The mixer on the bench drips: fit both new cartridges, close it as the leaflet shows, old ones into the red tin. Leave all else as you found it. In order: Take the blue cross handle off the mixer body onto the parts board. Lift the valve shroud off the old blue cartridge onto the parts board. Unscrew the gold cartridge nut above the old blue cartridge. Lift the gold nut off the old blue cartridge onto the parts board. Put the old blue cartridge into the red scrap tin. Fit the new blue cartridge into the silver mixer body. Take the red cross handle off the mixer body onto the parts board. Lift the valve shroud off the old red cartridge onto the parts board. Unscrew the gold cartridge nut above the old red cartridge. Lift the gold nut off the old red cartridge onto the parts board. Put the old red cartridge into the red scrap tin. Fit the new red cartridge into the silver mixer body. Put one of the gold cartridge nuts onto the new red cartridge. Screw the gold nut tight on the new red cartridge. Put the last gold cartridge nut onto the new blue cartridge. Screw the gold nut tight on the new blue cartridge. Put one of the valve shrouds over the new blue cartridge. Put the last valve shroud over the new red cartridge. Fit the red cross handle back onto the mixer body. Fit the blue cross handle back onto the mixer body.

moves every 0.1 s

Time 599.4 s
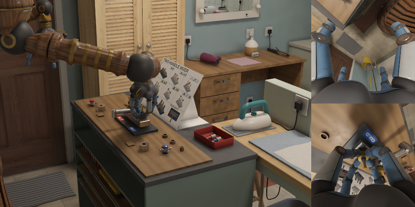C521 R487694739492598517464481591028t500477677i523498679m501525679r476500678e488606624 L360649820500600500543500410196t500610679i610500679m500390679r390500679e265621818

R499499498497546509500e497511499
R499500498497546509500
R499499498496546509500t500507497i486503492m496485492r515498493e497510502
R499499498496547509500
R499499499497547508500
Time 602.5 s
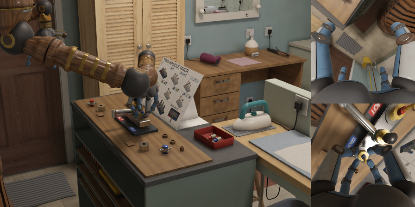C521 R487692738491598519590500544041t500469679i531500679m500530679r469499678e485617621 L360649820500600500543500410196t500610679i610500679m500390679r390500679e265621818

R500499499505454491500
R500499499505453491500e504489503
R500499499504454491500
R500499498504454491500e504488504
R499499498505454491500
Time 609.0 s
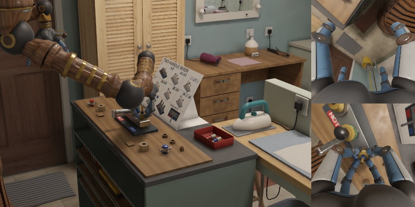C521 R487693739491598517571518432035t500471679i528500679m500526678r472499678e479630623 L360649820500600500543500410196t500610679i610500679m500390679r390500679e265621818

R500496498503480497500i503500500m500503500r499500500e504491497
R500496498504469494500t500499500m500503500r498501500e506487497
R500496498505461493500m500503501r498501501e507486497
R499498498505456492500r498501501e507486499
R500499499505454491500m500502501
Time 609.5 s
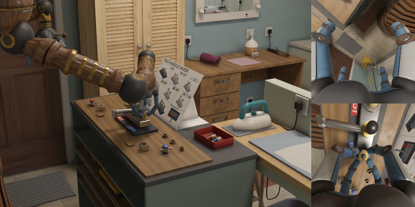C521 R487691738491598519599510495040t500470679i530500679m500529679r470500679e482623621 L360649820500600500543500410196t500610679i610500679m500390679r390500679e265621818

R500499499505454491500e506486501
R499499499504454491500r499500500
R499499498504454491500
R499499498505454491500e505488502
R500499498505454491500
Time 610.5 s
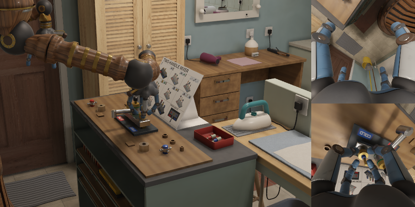C521 R487692738491598519480479596041t500470679i530500679m500530679r469500679e487610621 L360649820500600500543500410196t500610679i610500679m500390679r390500679e265621818

R499499498505454491500
R500499498505454491500e503490503
R499499499504454491500
R499499499504454490500e503490505
R500499499505454490500
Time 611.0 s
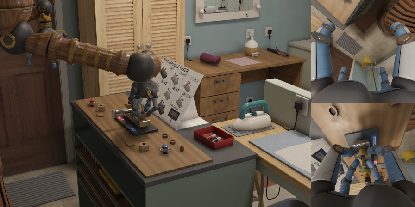C521 R487691738491598519410484540041t500470679i530500679m500530679r469500679e489604622 L360649820500600500543500410196t500610679i610500679m500390679r390500679e265621818

R500499498505454491500
R500499498504454491500e502492503
R500499498504454491500
R499499499505454491500e502492504
R499501499505454491500
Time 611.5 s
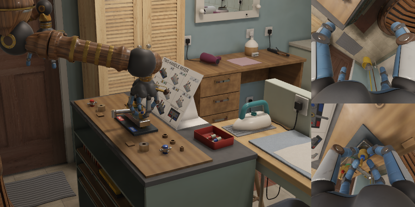C521 R487692738491598519412501453041t500470679i530500679m500530679r469500679e490599623 L360649820500600500543500410196t500610679i610500679m500390679r390500679e265621818

R499501499504456491500
R499503499503460491500e501495507
R500504499502467493500t500505500i495500500m500495500r505500500
R499503499501477495500
R499502499500487497500t500505500i495500500m500495500r505500500
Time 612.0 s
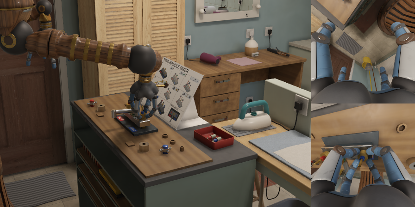C521 R487694739492598517457512411033t500474679i527500679m500527679r473500679e490597625 L360649820500600500543500410196t500610679i610500679m500390679r390500679e265621818

R500500499500495499500t500502500i495500500m500495500r505500500
Rt500499500i495500500m500495500r505500500
Rt500501499i499500499m500498499r502500499
Rt500506497i494500496m500494496r507500496
R499500499500503500500t500510496i488500494m500489494r512500493
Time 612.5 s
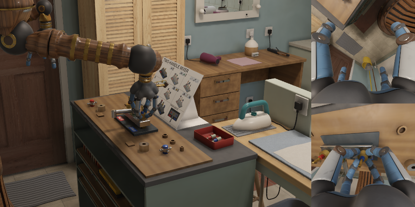C521 R487694739492598517458512410029t500475678i524500679m500524679r475500679e490597625 L360649820500600500543500410196t500610679i610500679m500390679r390500679e265621818

R499499499499510501500t500511495i485500493m500486493r516500492
R499499498498519503500m500486493e500500502
R499499498498530506500i486501493m499486493
R499499498497539507500r514500493
R499499498497544508500e499506500
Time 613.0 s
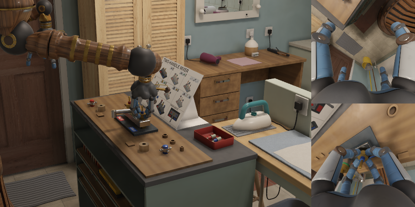C521 R487694739492598517417503444027t500476678i523499678m500523679r476500679e490599625 L360649820500600500543500410196t500610679i610500679m500390679r390500679e265621818

R499499498496546508500
R499499498496546509500
R499499498496546509500e498508500
R499499498496546508500
R499499498496546508500t500507497i486502493m499484492r515499492
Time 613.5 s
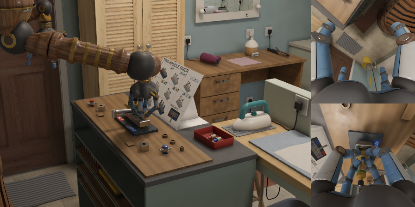C521 R487694739493598517405488530027t500477677i523500678m500524679r476501679e489603624 L360649820500600500543500410196t500610679i610500679m500390679r390500679e265621818

R499499498497546509500e498509501
R499499498497547509500
R499499498496547509500m500483491r514498493
R499499498496546509500e497511501
R499499499497546509500
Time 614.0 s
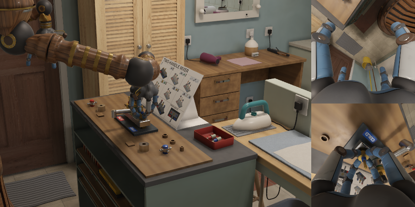C521 R487694739492598517468481593027t500478677i524500679m500525680r477501678e488608623 L360649820500600500543500410196t500610679i610500679m500390679r390500679e265621818

R499499499497546508500e497510501
R499499498496546508500
R499499498497546509500
R499499498497546509500i484502491m499483490r512497494e495514499
R499499498497546509500
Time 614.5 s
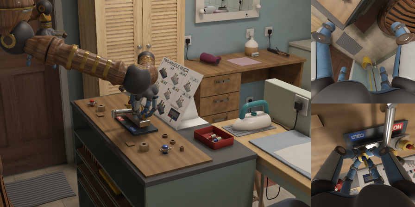C521 R487694739492598517556490582027t500477678i524501679m501524679r477501677e485615623 L360649820500600500543500410196t500610679i610500679m500390679r390500679e265621818

R499499498496547508500e495513501
R499499498496547508500m498484492r511498496e496511502
R499499498497546509500
R499499498497546509500e494515501
R499500498496546508500
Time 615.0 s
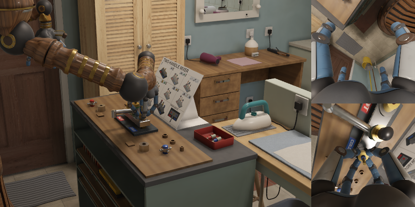C521 R488694739492598517600507507027t500475679i524501679m501523678r477500678e482622623 L360649820500600500543500410196t500610679i610500679m500390679r390500679e265621818

R499500498496546508500i485500492m498486493r511498495e493515502
R498500498497545508500
R498500498497542507500e493514502
R498500498498535507500
R498500499498524505500t500510495
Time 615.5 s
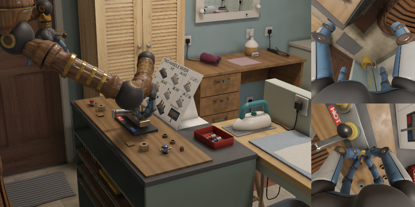C521 R488693739492598517574518435027t500475679i523500678m501522677r476499678e479630623 L360649820500600500543500410196t500610679i610500679m500390679r390500679e265621818

R498500499499514503500t500506497i491501496m499492497r507499497
R498499499500506501500t500501500i499500500m500499500r502500500
Rt500499500i501500500m500501500r500500499
Rt500499500i502500500m500501500r499500499
R499499499t500498499m500502499r498500499
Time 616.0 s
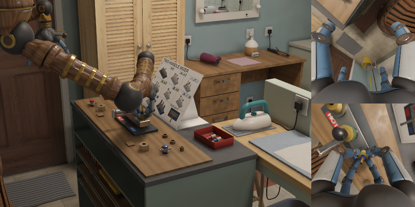C521 R487693739492598517568518429031t500473679i526500679m501524678r475500678e478632623 L360649820500600500543500410196t500610679i610500679m500390679r390500679e265621818

Rt500497500i502500500m500502500r497500500
R500498498500497500500t500496500i505500500m499505500r495500500
R500496498501491499500m499505501e503493499
R500495498503482497500e504491497
R500495498505470495500e505490496
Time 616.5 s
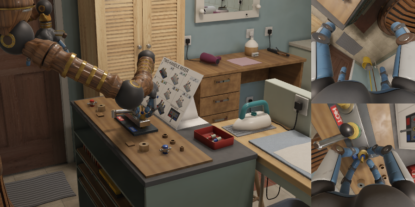C521 R487692738491598518582517445041t500469679i530500679m500530679r470500678e479630622 L360649820500600500543500410196t500610679i610500679m500390679r390500679e265621818

R499497498505461494500e507487497
R500497498505456492500m500501500
R500499499505454491500e507486500
R499499499505454491500
R499499498504454491500e506486501
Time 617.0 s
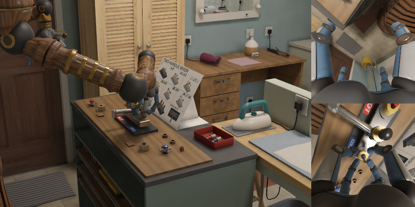C521 R487691738491598520596503529042t500469679i531500679m500531679r470500678e482623621 L360649820500600500543500410196t500610679i610500679m500390679r390500679e265621818

R500499498504455491500
R500499499504455491500e506485502
R500499499505455491500
R499499498504455492500
R499499498504455492500e504489502
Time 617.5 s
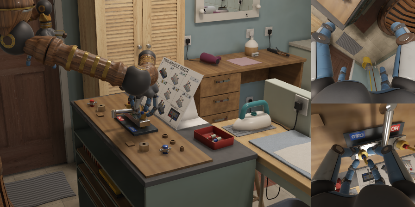C521 R487691738490598519537486592042t500469679i531500679m500531679r470500678e485615621 L360649820500600500543500410196t500610679i610500679m500390679r390500679e265621818

R500499499505455491500
R500499499505455491500e504488502
R499499499504455491500
R499499499504455491500e504488504
R499500499504455491500
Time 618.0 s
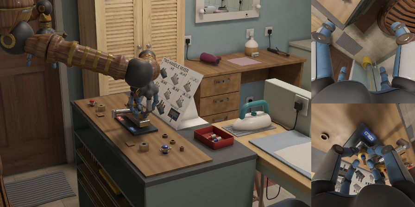C521 R487691738490598519451479584042t500469679i531500679m500531679r470500678e487609621 L360649820500600500543500410196t500610679i610500679m500390679r390500679e265621818

R500499498505455491500
R500499498505455491500e503490503
R499499498504455491500
R499498499504455491500
R500499499505455491500e502492503
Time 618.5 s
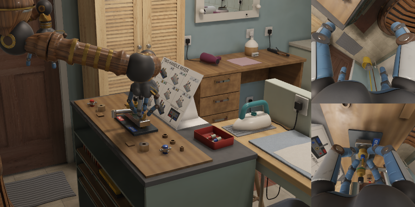C521 R487691738490598519402488513042t500469679i531500679m500531679r470500678e489604622 L360649820500600500543500410196t500610679i610500679m500390679r390500679e265621818

R500500499505455491500
R499499498505455491500
R499499498505455491500e502492504
R500500498504455491500
R500501499503456491500
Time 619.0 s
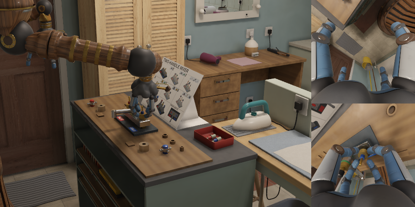C521 R487692738490598519427506431042t500469679i531500679m500531679r470500678e490599623 L360649820500600500543500410196t500610679i610500679m500390679r390500679e265621818

R499503500502458491500e501496509
R499505500501464492500t500505499i496500500m500496500r503500500
R499504500501475494500t500506499i495500500m500495500r504500500e501495509
R499503499500485497500t500505500i495500500m500495500
R499501498500493499500t500504500i495500500m500495500r504500500
